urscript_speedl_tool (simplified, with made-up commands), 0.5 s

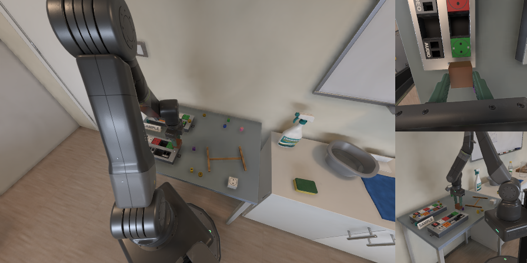R -113 628 465, 1 100 0, 28 0 96, 41. Base. Head -43 50. Camera 737, 0 76 64, 100 0 0

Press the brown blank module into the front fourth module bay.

speedl(in_tool([0.157, -0.099, 0.023, 0.00, 0.00, 0.03]), a=5)
rq_move(186)
set_base([0.000, 0.000, 0.000])
set_head([0.00, 0.00])
